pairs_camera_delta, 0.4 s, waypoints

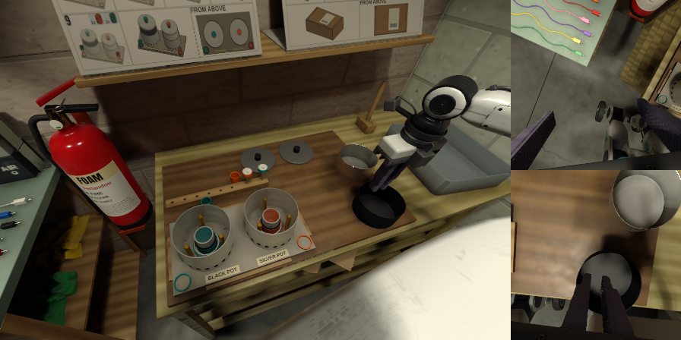R 327 39 569, -3 64 77, 96 -19 20, 16. L -446 107 134, 0 68 73, 63 -57 53, 128. Base. Head -26 47. Camera 1329, 0 -68 -73

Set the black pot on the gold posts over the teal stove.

R: position x=+86 y=+7 z=+27 rotation rx=-3.4 ry=-1.1 rz=-3.8 | L: position x=+0 y=+0 z=+0 | base forward=+0 left=+0 turn_left=+0.0
